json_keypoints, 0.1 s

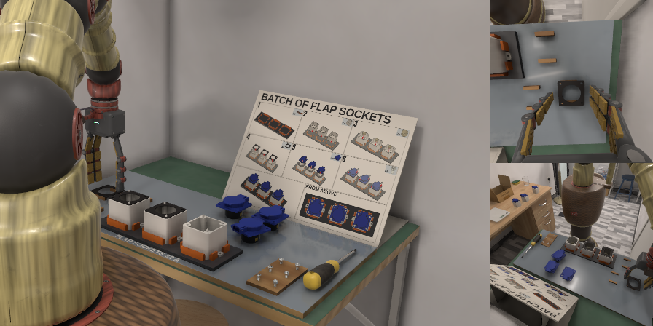R 621 526 52, -1 0 -100, 0 100 0, 79. Camera -309 -507 559, 79 53 -31, 57 -82 5
{"arm": {"points": [622.0, 526.1, 172.3, 621.3, 476.1, 52.4, 620.9, 575.4, 52.1]}}

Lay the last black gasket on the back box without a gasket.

{"arm": {"points": [622.1, 525.9, 160.8, 622.2, 486.2, 40.8, 621.9, 565.4, 40.8]}}
